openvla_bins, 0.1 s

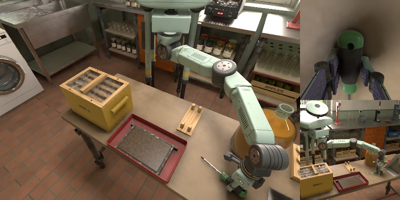R 327 329 605, 0 70 72, -78 45 -44, 31. Base. Camera 686, -1 -71 -71

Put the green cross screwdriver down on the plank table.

128 128 128 127 128 128 31 128 128 128
